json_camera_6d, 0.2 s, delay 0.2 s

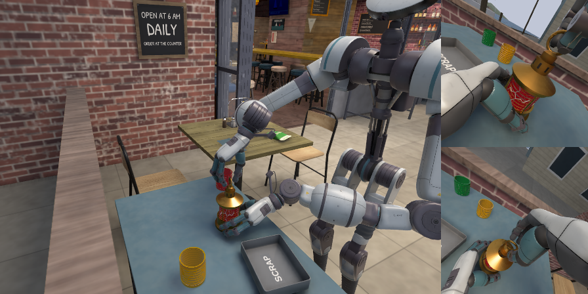R 32 118 949, -1 92 39, -91 15 -38, 28, tips 21 34 153, 33 82 154, 9 82 154. L 42 280 1009, -78 37 51, 38 -38 85, 112, tips 22 8 153, 34 -124 155, 9 -124 154. Camera 694, 2 -91 -41
{"right": {"position": [0.032, 0.118, 0.949], "rotation": [0.407, 0.364, -0.838, -0.913, 0.150, -0.378], "gripper": 0.028, "thumb": [0.021, 0.034, 0.153], "index": [0.033, 0.082, 0.154], "middle": [0.009, 0.082, 0.154]}, "left": {"position": [0.042, 0.280, 1.009], "rotation": [-0.502, -0.851, -0.155, 0.375, -0.376, 0.847], "gripper": 0.112, "thumb": [0.022, 0.008, 0.153], "index": [0.034, -0.124, 0.155], "middle": [0.009, -0.124, 0.154]}}

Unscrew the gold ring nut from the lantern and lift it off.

{"right": {"position": [0.032, 0.120, 0.950], "rotation": [0.407, 0.364, -0.838, -0.913, 0.150, -0.378], "gripper": 0.017, "thumb": [0.021, 0.039, 0.153], "index": [0.033, 0.077, 0.154], "middle": [0.009, 0.076, 0.154]}, "left": {"position": [0.041, 0.280, 1.010], "rotation": [-0.502, -0.851, -0.155, 0.375, -0.376, 0.847], "gripper": 0.098, "thumb": [0.022, 0.000, 0.153], "index": [0.034, -0.116, 0.155], "middle": [0.009, -0.117, 0.154]}}
